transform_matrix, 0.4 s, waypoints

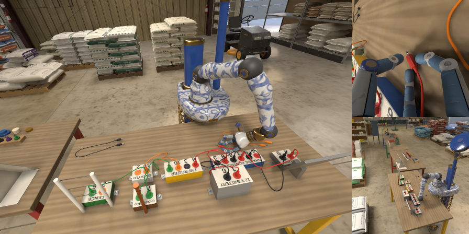R 364 58 18, -32 -73 -60, 24 55 -80, 26, tips 0 -22 147, 19 8 145, -19 8 146. Base. Camera 963 -264 714, -80 8 -60, 14 99 -6
matrix: -0.916 0.240 -0.320 0.364 0.400 0.548 -0.734 0.058 -0.001 -0.801 -0.599 0.018; gripper: 0.026; thumb: 0.000 -0.022 0.147; index: 0.019 0.008 0.145; middle: -0.019 0.008 0.146
base: 0.000 0.000 0.000

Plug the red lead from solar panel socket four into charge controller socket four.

matrix: -0.917 0.239 -0.320 0.364 0.399 0.549 -0.734 0.057 0.000 -0.801 -0.599 0.015; gripper: 0.014; thumb: 0.000 -0.015 0.146; index: 0.013 0.008 0.146; middle: -0.013 0.007 0.147
